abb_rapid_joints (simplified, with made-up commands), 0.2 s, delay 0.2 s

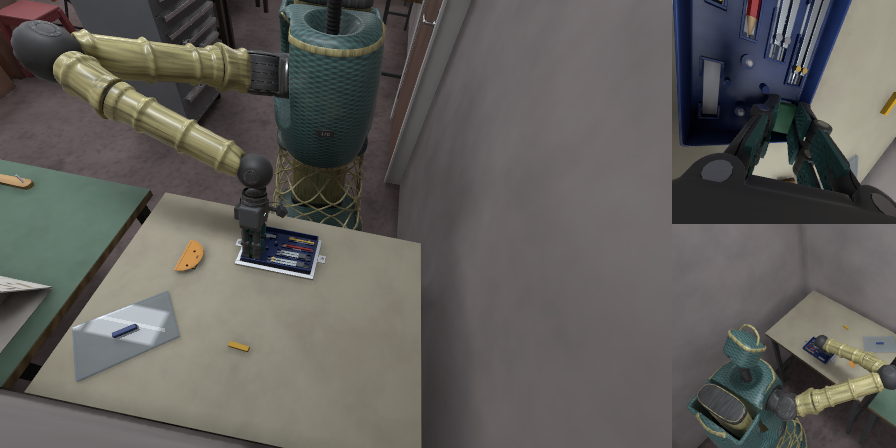R joints 121 50 53 135 71 68 7, 609 -186 32, 40 -5 -92, 90 -16 40, 21. Torso joints 503. Base. Camera 1061 -32 776, -60 8 -80, 0 99 10
MoveAbsJ [121.4,50.2,53.3,135.2,70.6,68.3,6.8], v10, fine, tool0;
g_MoveTo 20.9;
Set_torso [503.4];
Set_base [0.0,0.0,0.0];

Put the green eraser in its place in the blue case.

MoveAbsJ [124.0,50.7,54.5,135.9,74.3,69.3,6.7], v150, fine, tool0;
g_MoveTo 63.1;
Set_base [-0.1,0.0,0.0];
